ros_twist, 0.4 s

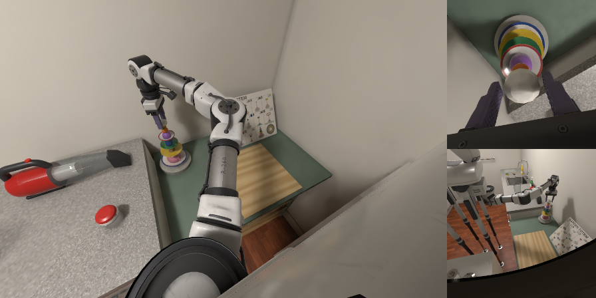R 852 -41 285, 0 0 -100, -92 39 0, 54. Base. Head -27 46. Camera 241 -37 684, 61 -31 -72, -46 -89 0

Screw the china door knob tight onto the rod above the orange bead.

twist: {linear: {x: 0.000, y: -0.001, z: 0.001}, angular: {x: 0.00, y: 0.00, z: 2.07}}
gripper: {position: 0.054}
cmd_vel: {linear: {x: 0.000, y: 0.000}, angular: {z: 0.000}}
head: {pan: 0.00, tilt: 0.00}
